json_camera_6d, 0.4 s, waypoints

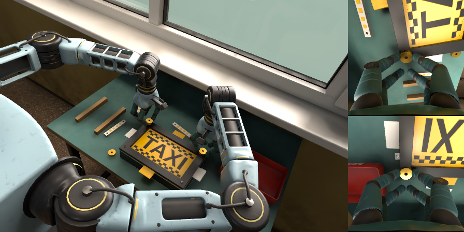R 105 104 823, -9 69 71, -86 -42 30, 20, tips 19 -18 131, 19 18 131, -19 9 128, -19 -9 128. L -102 5 889, -10 69 72, -68 48 -55, 20, tips 19 18 130, 19 -18 130, -19 -11 129, -19 10 129. Base. Camera 731, 10 -69 -72
{"right": {"position": [0.105, 0.104, 0.823], "rotation": [-0.505, 0.584, -0.635, -0.858, -0.420, 0.296], "gripper": 0.020, "thumb": [0.019, -0.018, 0.131], "index": [0.019, 0.018, 0.131], "middle": [-0.019, 0.009, 0.128], "ring": [-0.019, -0.009, 0.128]}, "left": {"position": [-0.102, 0.005, 0.889], "rotation": [0.722, 0.547, -0.423, -0.685, 0.477, -0.551], "gripper": 0.020, "thumb": [0.019, 0.018, 0.130], "index": [0.019, -0.018, 0.130], "middle": [-0.019, -0.011, 0.129], "ring": [-0.019, 0.010, 0.129]}, "base": [0.000, 0.000, 0.000]}

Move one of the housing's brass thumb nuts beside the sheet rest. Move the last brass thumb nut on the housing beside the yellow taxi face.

{"right": {"position": [0.087, 0.102, 0.821], "rotation": [0.513, 0.651, -0.560, -0.853, 0.313, -0.417], "gripper": 0.003, "thumb": [0.019, 0.007, 0.119], "index": [0.019, -0.017, 0.109], "middle": [-0.019, -0.015, 0.113], "ring": [-0.019, 0.014, 0.113]}, "left": {"position": [-0.106, 0.017, 0.877], "rotation": [0.944, -0.166, 0.283, 0.315, 0.707, -0.634], "gripper": 0.004, "thumb": [0.019, -0.009, 0.117], "index": [0.019, 0.021, 0.106], "middle": [-0.019, 0.020, 0.109], "ring": [-0.019, -0.021, 0.109]}, "base": [0.000, 0.000, 0.000]}
